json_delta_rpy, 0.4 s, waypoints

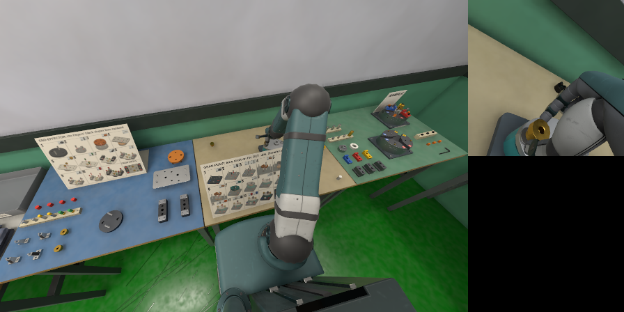R 612 -172 99, 0 0 -100, 95 -33 0, 17, tips 15 25 125, 15 68 125, 7 45 69. Base. Camera 13 158 818, 59 -12 -80, -20 -98 0

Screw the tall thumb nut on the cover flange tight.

{"arm": {"position": {"x": 0.0, "y": -0.3, "z": 0.0}, "rotation": {"roll": -0.1, "pitch": 0.0, "yaw": -0.1}, "grip": 0.09, "thumb": {"thumb_x": -18.4, "thumb_y": 6.3, "thumb_z": -0.4}, "index": {"index_x": 17.2, "index_y": -5.9, "index_z": -0.4}, "middle": {"middle_x": 0.0, "middle_y": 0.0, "middle_z": 0.1}}}
